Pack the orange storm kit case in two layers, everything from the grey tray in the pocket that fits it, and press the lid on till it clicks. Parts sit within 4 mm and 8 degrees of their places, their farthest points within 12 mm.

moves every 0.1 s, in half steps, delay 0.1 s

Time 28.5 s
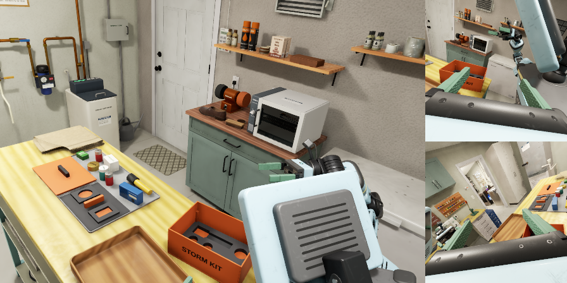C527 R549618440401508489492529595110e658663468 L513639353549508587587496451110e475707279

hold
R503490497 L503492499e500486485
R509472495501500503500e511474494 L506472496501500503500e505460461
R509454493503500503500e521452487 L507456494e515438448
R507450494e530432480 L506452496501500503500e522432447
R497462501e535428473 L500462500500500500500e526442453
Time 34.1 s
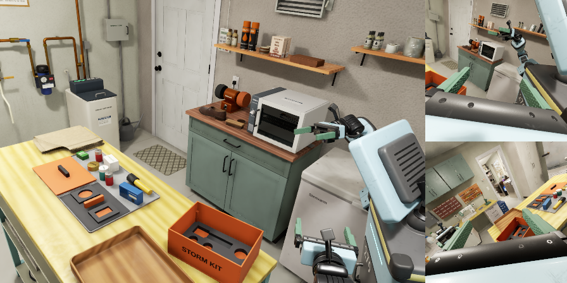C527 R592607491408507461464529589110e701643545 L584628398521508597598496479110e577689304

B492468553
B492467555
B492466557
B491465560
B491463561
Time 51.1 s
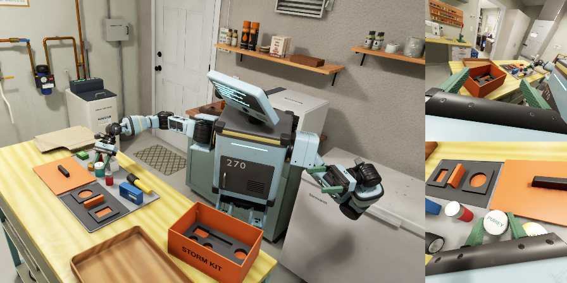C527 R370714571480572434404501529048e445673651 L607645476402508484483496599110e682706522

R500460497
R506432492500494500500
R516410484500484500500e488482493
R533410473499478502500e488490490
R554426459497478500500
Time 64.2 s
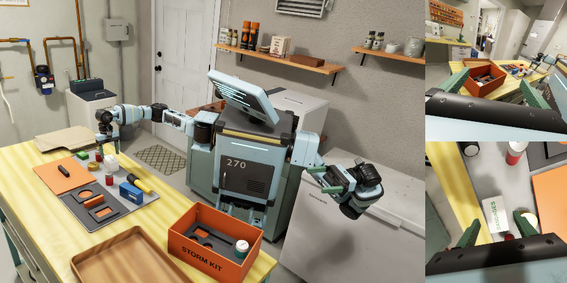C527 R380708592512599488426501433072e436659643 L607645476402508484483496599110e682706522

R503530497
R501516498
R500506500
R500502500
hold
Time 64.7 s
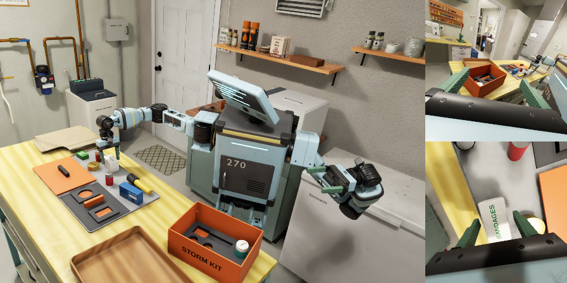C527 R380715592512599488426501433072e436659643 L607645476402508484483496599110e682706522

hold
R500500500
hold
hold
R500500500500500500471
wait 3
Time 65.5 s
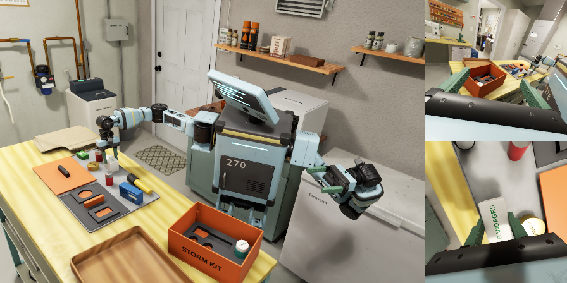C527 R380715592512599488426501433049e436660643 L607645476402508484483496599110e682706522

hold
R500500500500500500491
R500486500500500503500e502506501
R498460499499500507500
R499434492497500513500
R504416483497498523500
R515416463496496530500e514496517
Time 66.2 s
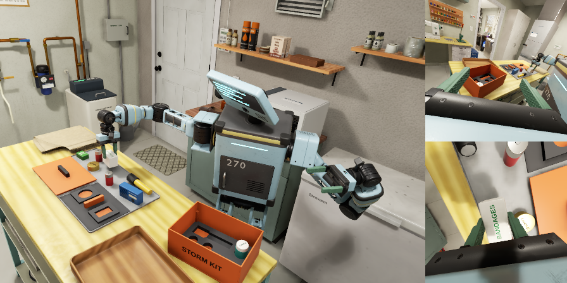C527 R380705590504599487427494432048e437659645 L607645476402508484483496599110e682706522

R530430442495494532500e511502512
R541450428491496529500e508504509
R547468417488496527500e505506507
R551480413485494524500e498508499
R555492411483492520500e494508492
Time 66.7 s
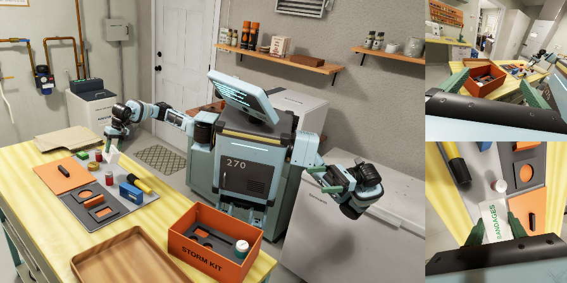C527 R390690572477595479435469431048e440659648 L607645476402508484483496599110e682705522

R558494408482492516500e487504484
R561494407483492512500e479504478
R561494407484492507500e473504470
R562494409482492503500e471502463
R564494410483492499500e467500455
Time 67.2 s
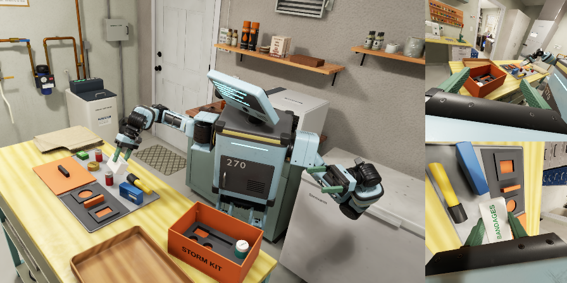C527 R406689547468587462445450433048e436660642 L607645476402508484483496599110e682706522

R565492411483492496500e467496449
R568492411484490494500e464498440
R570492412488490493500
R573490415489490488500
R577494416491490485500
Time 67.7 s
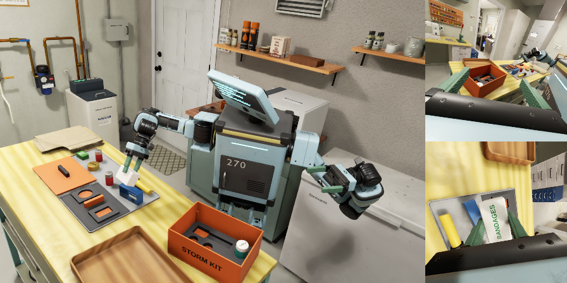C527 R427687520478582447447444436048e424659622 L607645476402508484483496598110e682706522

R577490419493492486500
R578490421496492486500
R579490423496492486500
R582488422496492486500
R581488427499492486500
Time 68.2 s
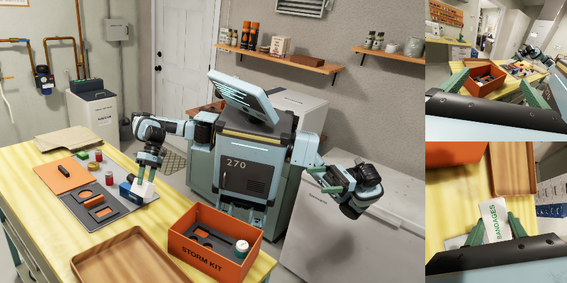C527 R447685500491581443445448435048e418657602 L607645476402508484483496598110e682706522

R583490431500492487500
R586490431499492489500e508486403
R586488431499494489500
R584486432500494490500
R586488436502494491500
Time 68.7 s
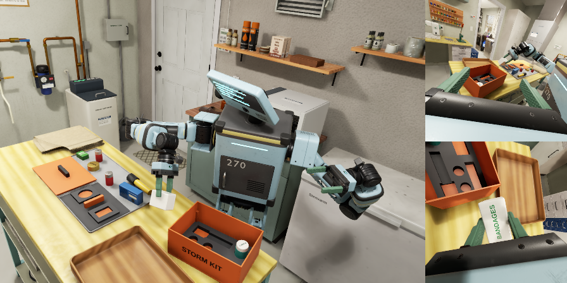C527 R470682480504582443444455431048e420654573 L607645476402508484483496598110e682706522

R588490437502494491500
R589488439502494491500
R589488439502494491500e548484413
R590488442504494493500
R588488443505494494500
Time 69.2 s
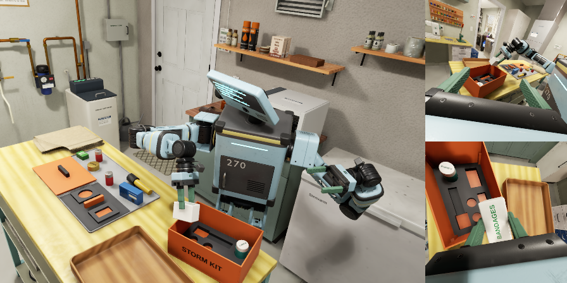C527 R494679463514583446444461426048e430651547 L607646476402508484483496598110e682706522

R588488443507496495500
R588490443508496496500
R590492444511494496500
R589498446514494499500
R586506446519496502500
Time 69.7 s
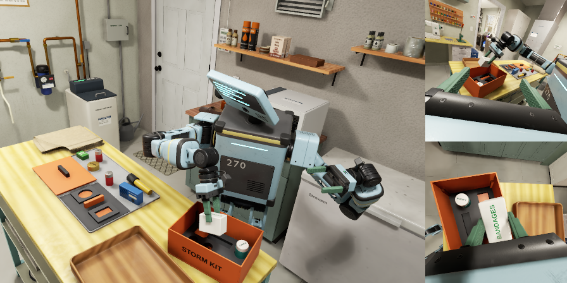C527 R518677447520587455447471421048e450648525 L607645476402508484483496598110e682706522

R571530455523496503500
R547560471526498506500
R523582485523498506500
R507588495517500504500
R497580500509500502500
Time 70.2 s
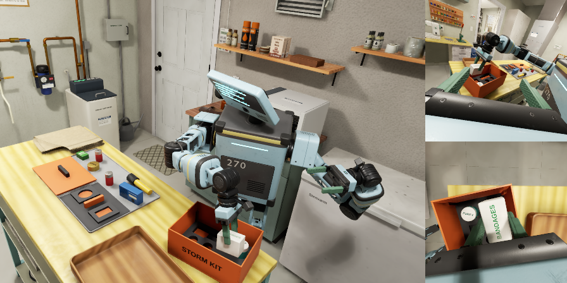C527 R532691438517596476450487414048e475650512 L607646476402508484483496598110e682706522

R496560499
R498542499500500500500
R500524500
R500512500
hold
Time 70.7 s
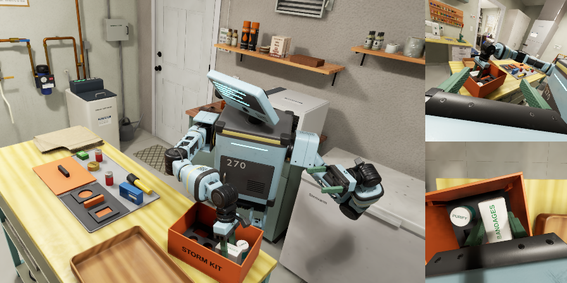C527 R532704438516596478450489414048e476657511 L607645476402508484483496599110e682706522

hold
hold
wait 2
R500510500
R498520499
R498524499
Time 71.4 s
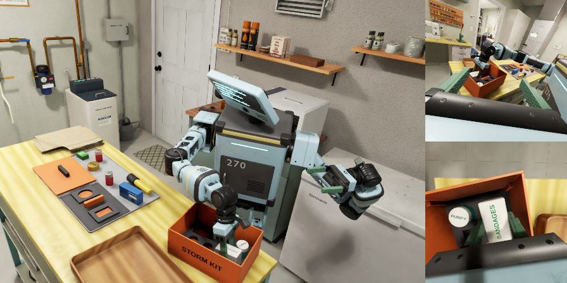C527 R532706438516596478450489414048e476658511 L607645476402508484483496599110e682706522

R498518499
R500514500
R502510501
R499506504
R498502506501500498500
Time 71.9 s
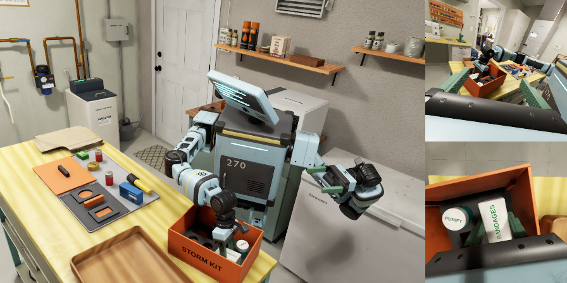C527 R532710438516596478450489414048e476660511 L607645476402508484483496599110e682706522

R497504503507500501500
R500508497514500501500
R501514493519500502500
R501518493519500502500
R501518496512500502500
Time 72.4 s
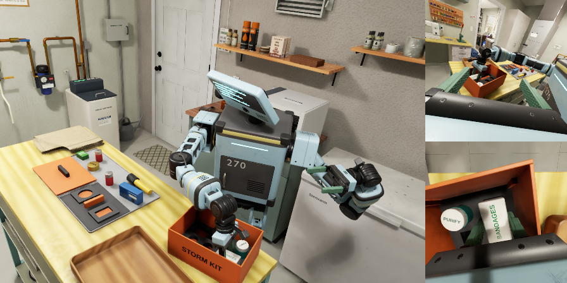C527 R532713438516598489450498413048e481661510 L607645476402508484483496598110e682706522

R500514497
R501508498
R500502500
hold
hold
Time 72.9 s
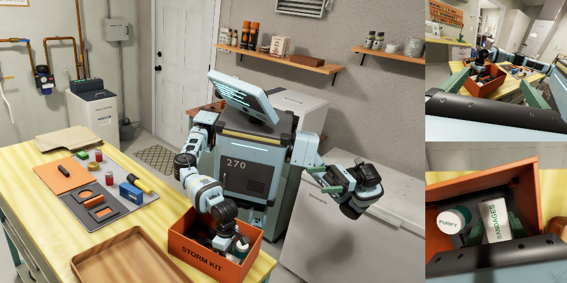C527 R532715437515599492450500413048e485662509 L607645476402508484483496599110e682706522

R500502500500500500510
hold
hold
hold
R500494500
R500472500
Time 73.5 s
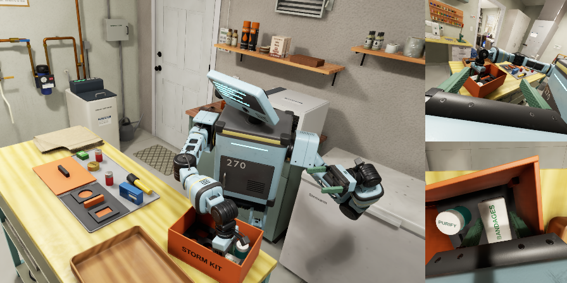C527 R532715437515599492450500413058e485662509 L607645476402508484483496599110e682706522

R502446501
R503420503498500499500
R502402504496500499500
R499396504484500497500
R492404506474500494500
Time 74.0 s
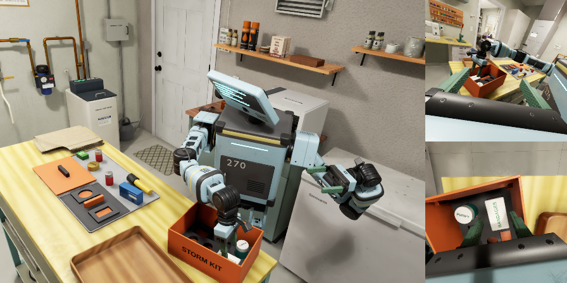C527 R532699438515598490450499413058e485654509 L607645476402508484483496599110e682706522

R468434520472500493500
R444462537473500496500
R429486548471502497500
R423500556471502497500e379510571
R420512559474500500500
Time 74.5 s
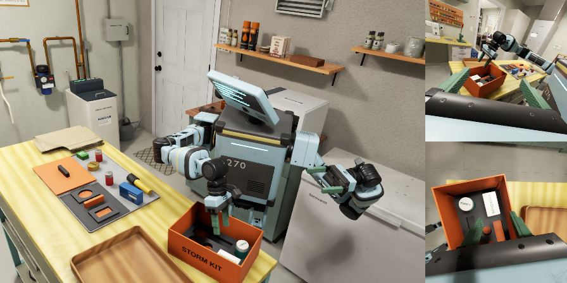C527 R521683445519592465449478417058e459649519 L607645476402508484483496599110e682706522

R419516560475500502500
R418520559478502505500
R418520559482502506500
R416518561487502510500
R417518564491504511500
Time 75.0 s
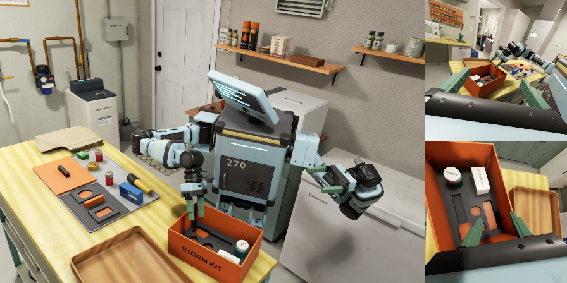C527 R497688463515581443449457425058e430655547 L607645476402508484483496599110e682706522

R415520565494504511500
R413520565497504513500e458504598
R414518567503504513500e468498595
R416516568507506511500
R414518569512506510500
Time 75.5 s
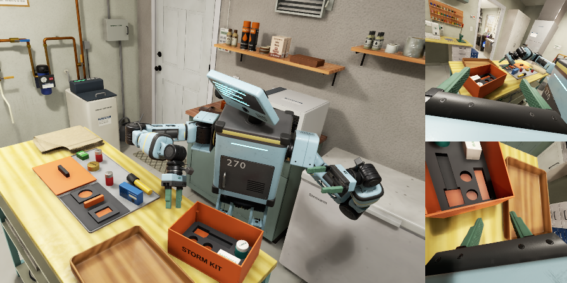C527 R476692479505580440451450429058e421657569 L607645476402508484483496599110e682706522

R416518571515504510500
R416516574521504507500
R418516575526504503500
R419514576528504500500
R422512576531502497500
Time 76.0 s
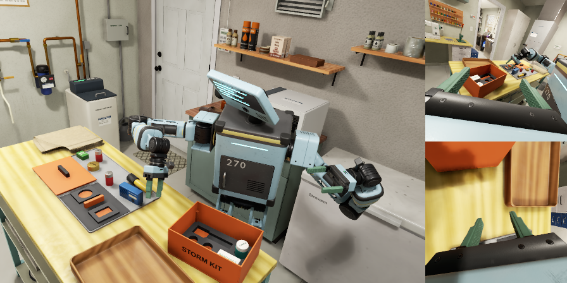C527 R452696500497589454451458423058e418658592 L607645476402508484483496599110e682706522

R421512577532502493500
R422512576530502489500
R427512572527502486500
R435514566526502485500
R448516553520502485500
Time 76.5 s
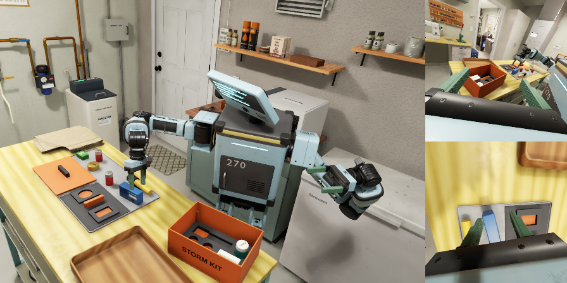C527 R431700521505598479448485416058e419658607 L607645476402508484483496599110e682706522

R461514538515500489500
R475512524508500494500
R488512511504500495500
R496508505
hold
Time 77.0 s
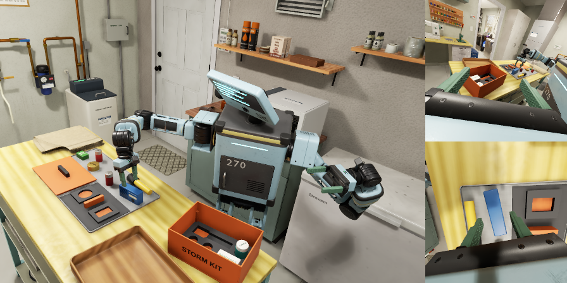C527 R422703530515598491446500416058e420658611 L607645476402508484483496599110e682706522

hold
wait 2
R501520498
R504540498
R506546499503500500500
R504540498
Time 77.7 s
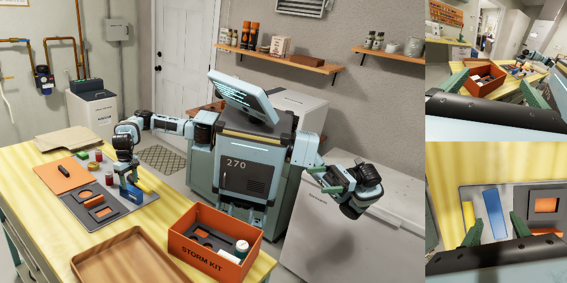C527 R422708530515598491446500416058e420658612 L607645476402508484483496599110e682706522

R503528497
R501514498
R500506500
hold
hold
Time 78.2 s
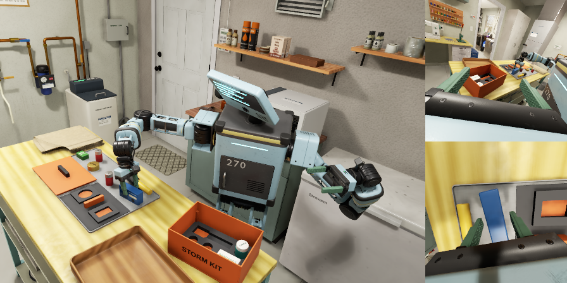C527 R423714530515599492447501416058e420659611 L607645476402508484483496599110e682706522

R500500500
hold
hold
R500500500500502500471
hold
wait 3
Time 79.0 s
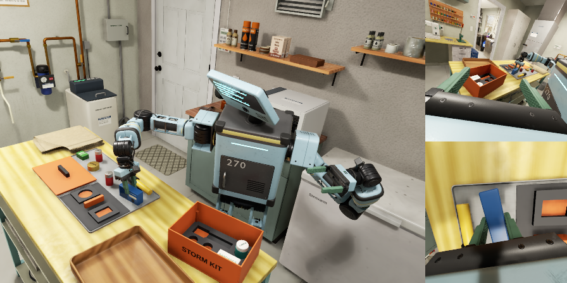C527 R423715530515599492446501416035e420659611 L607645476402508484483496599110e682706522

hold
R500486500499500502491
R498462499495500503500
R500434490490498510500
R507414479482498519500e501500508
R522414464474498522500e499500502
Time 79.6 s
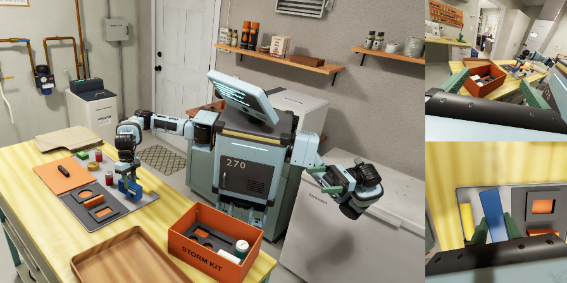C527 R423705528509599486447494416035e420658612 L607645476402508484483496599110e682706522

R540426448471498520500e497498485
R555440434470498517500
R564460426470498514500
R572472422471498510500
R578478421473496504500
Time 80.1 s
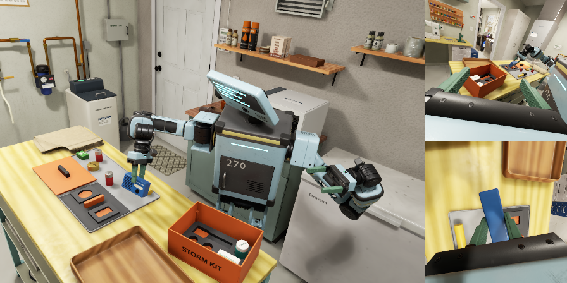C527 R436688512493591460452462421035e419657607 L607645476402508484483496599110e682706522

R579482423478496498500e492486434
R579482425482496493500e498484423
R581480427489496491500e500488415
R583486428495496488500e506492404
R583480428496496489500e513486402
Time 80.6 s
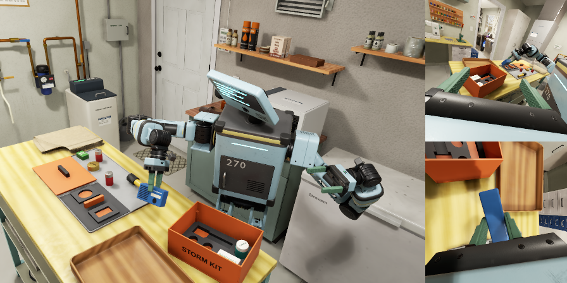C527 R460683488500584446452452426035e418654580 L607645476402508484483496598110e682706522

R582480432500496490500e522484401
R582478432503496490500e529480402
R582478432505496491500
R580484434509498492500
R580480434511498493500
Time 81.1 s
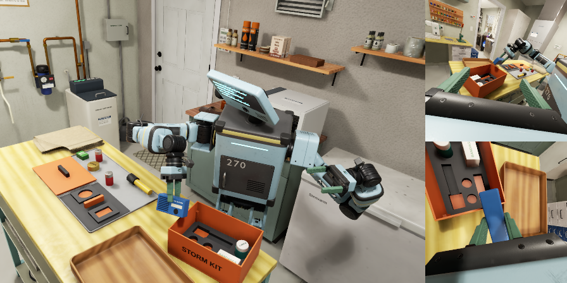C527 R481679471508586449450459423035e425650558 L607646476402508484483496598110e682706522

R581488437515498494500
R581498437519498495500
R568522449523498498500
R545556467524500499500
R521580484523500501500
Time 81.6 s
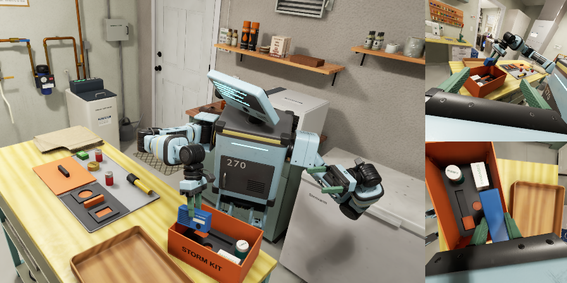C527 R501681455512593466450476417035e443647532 L607645476402508484483496598110e682706522

R504586495517500501500
R497576500
R497560500503500500500
R498538499
R498522499
